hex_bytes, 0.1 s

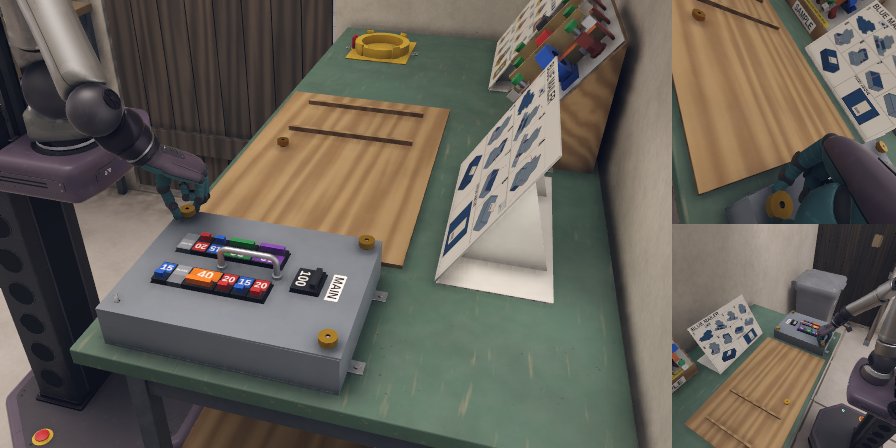R -250 584 900, 0 100 0, 91 0 41, 9, tips 11 29 125, 20 62 125, 7 45 70, -10 42 62, -21 41 56. Base. Camera 672, 0 56 83, 100 -1 0

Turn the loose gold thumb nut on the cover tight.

800800800800800800FFF80E80D7F8800800800800800800800800800800800800800800800
